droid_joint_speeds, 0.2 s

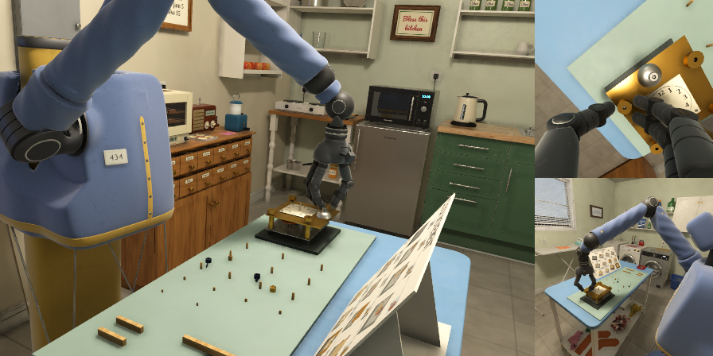R joints 139 -12 -126 94 -38 45 -36, 654 275 107, -1 -1 -100, -54 -84 1, 28, tips 0 -26 177, 15 24 177, -15 24 178. Torso joints 454. Base. Camera 1141 -782 472, -53 81 -26, 82 57 8

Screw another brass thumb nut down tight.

[0.23, -0.16, -0.30, 0.05, 0.56, 0.11, -1.53, 0.82, 0.000, 0.000, 0.000, 0.000, 0.000, 0.000, 0.000, 0.000, 0.000, 0.003, 0.000, 0.000, 0.00]
